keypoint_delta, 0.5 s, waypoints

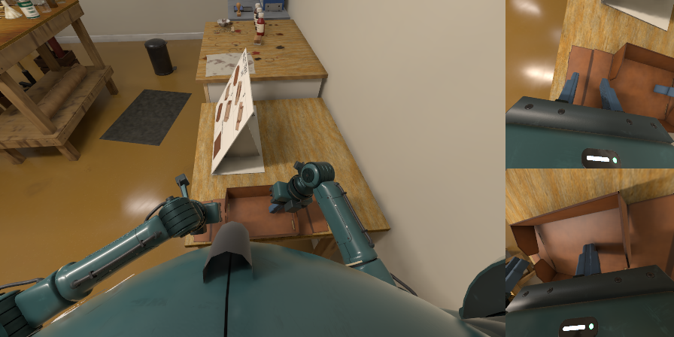R 64 590 328, -44 90 5, 90 44 9, 0. L -130 552 291, 4 87 49, 99 -9 8, 40. Base. Head -5 50. Camera 605, 0 77 64, 100 0 0

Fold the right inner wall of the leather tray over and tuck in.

R438491435539521487550515488 L484508474511495500512502500 B500500500
